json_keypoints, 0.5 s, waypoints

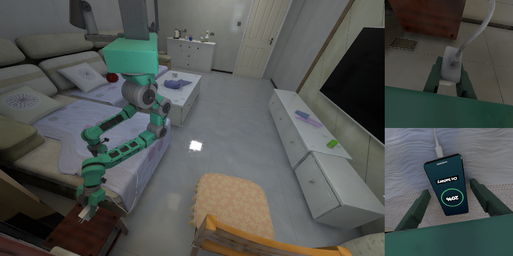R 359 99 454, 0 0 -100, -94 35 0, 92. L 265 540 580, 25 40 -88, -84 54 1, 27. Base. Camera -94 864 1334, -21 -75 -63, -98 20 9
{"right": {"points": [359.1, 99.0, 573.7, 411.9, 79.3, 453.8, 306.9, 118.6, 453.6]}, "left": {"points": [235.7, 492.4, 685.8, 245.5, 552.6, 579.8, 285.1, 527.2, 579.5]}, "base": [0.0, 0.0, 0.000]}

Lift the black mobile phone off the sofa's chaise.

{"right": {"points": [359.3, 99.1, 556.8, 412.2, 79.5, 437.0, 307.3, 118.9, 436.6]}, "left": {"points": [235.9, 492.6, 686.4, 257.1, 545.5, 580.3, 273.9, 534.7, 580.2]}, "base": [-0.1, -0.1, 0.000]}
